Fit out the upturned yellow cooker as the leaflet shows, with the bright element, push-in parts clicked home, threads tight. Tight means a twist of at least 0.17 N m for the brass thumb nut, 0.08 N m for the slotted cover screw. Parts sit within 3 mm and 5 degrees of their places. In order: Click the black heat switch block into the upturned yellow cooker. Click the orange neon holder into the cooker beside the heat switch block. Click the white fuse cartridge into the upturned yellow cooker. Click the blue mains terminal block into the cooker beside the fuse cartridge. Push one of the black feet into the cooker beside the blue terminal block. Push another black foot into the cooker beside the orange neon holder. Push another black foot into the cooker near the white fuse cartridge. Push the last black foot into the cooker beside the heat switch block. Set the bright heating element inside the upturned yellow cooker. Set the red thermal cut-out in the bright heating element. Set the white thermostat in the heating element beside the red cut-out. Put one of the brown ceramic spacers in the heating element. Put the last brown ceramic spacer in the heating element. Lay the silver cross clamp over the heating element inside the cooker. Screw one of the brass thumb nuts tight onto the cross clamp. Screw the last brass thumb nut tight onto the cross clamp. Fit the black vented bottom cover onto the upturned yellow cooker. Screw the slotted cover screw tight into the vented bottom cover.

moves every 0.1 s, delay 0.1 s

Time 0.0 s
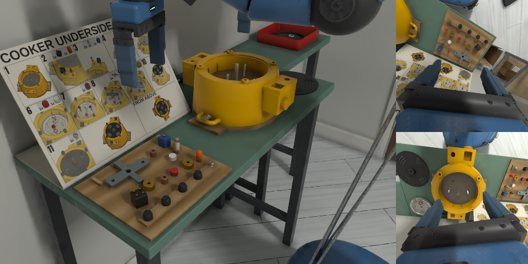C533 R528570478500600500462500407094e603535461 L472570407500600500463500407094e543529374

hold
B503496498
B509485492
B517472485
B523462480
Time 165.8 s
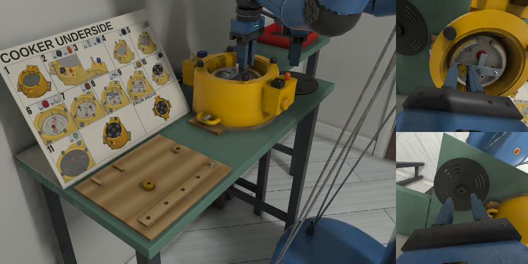C533 R572614528500600500488500401042e629549472 L529603494500600500414500449023e557545419

L500501500500558500500
L500501500500558500500
L500501500500558500500
L500501500500558500500
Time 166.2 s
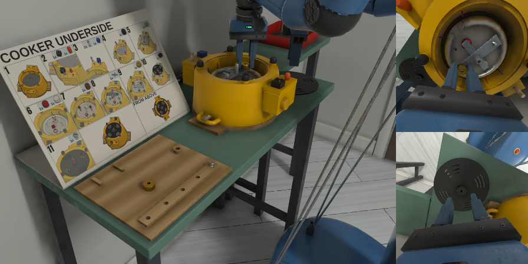C533 R572614528500600500488500401042e629549472 L529604494499600500403499524023e557545419

L500501500500559500500
L500501500500558500500
L500501500500558500500
L500501500500558500500
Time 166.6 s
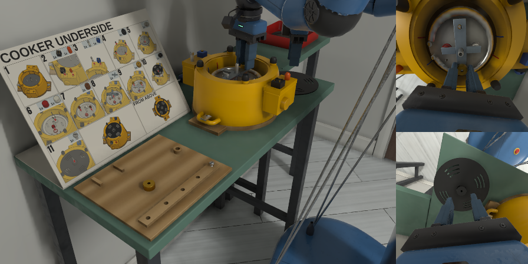C533 R572614528500600500488500401042e629549472 L529604494500600500468500595023e557545419

L500501500499558500500
L500501500499558500500
L500501500500558500500
L500501500500558500500
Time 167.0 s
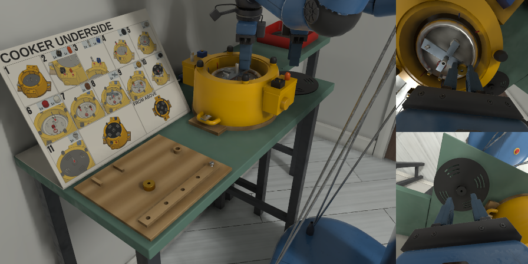C533 R572614528500600500488500401042e629549472 L529604494500600500544500590023e557545419

L500501500500554500510
L500501500500533500500
L500501500500511500500
hold
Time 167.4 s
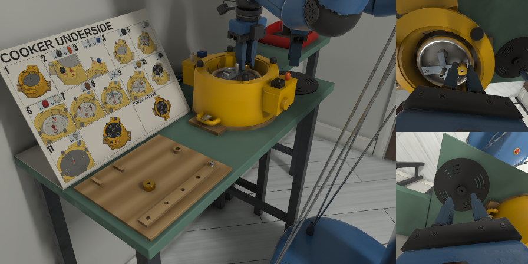C533 R572614528500600500488500401042e629549472 L529604494500600500583500556023e557545419

hold
hold
hold
hold
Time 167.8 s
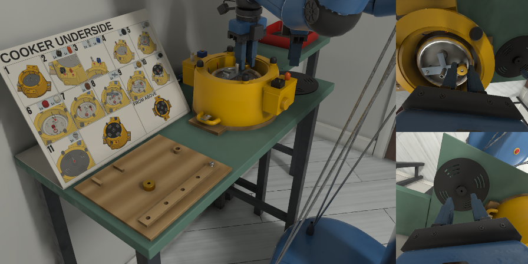C533 R572614528500600500488500401042e629549472 L529604494500600500583500556033e557545419

L500500500500496500500
L500499500500477500500
L500499500500457500500
L500499500500448500500
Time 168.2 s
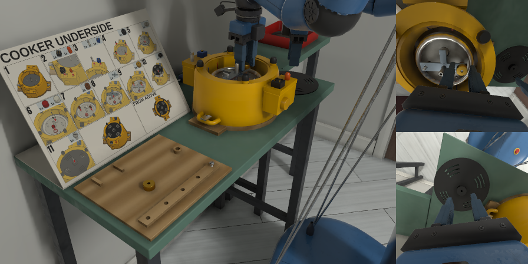C533 R572614528500600500488500401042e629549472 L529604494500600500559500581033e557545419

L500500500500447500500
L500500500500447500500
L500500499500447500500
L501500499500446500500
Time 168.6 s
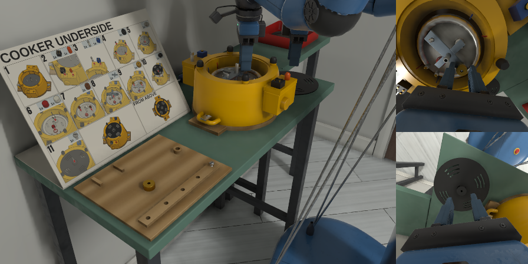C533 R572614528500600500488500401042e629549472 L529604494500600500481500598033e557545419

L501500500500446500500
L500500500500447500500
L500499500500447500500
L500499500500447500500
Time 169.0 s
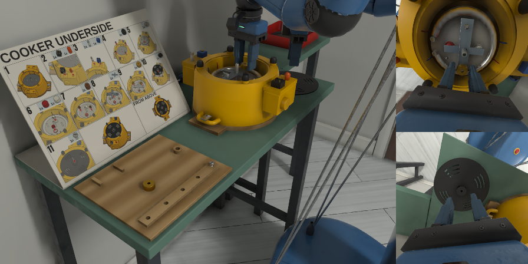C533 R572614528500600500488500401042e629549472 L529604494500600500410499544033e557545419

L500500500500447500500
L500500500500446500500
L500500500500447500500
L500500500500447500500
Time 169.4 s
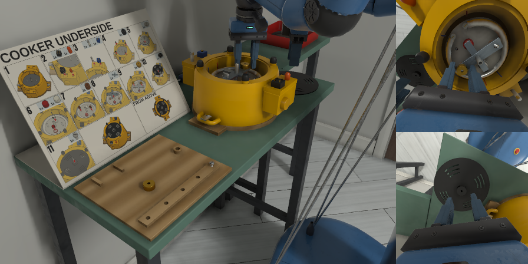C533 R572614528500600500488500401042e629549472 L529604494499600500403499475033e557545419

L500500500500446500500
L500500500500446500500
L500499500500447500500
L500499500500447500500
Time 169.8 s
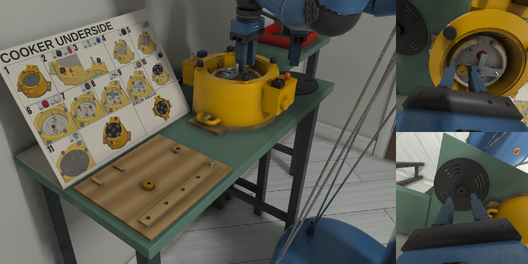C533 R572614528500600500488500401042e629549472 L529604494500600500453499412033e557544419

L500500500500450500485
L500500499500470500500
L500500500501490500500
L500500500
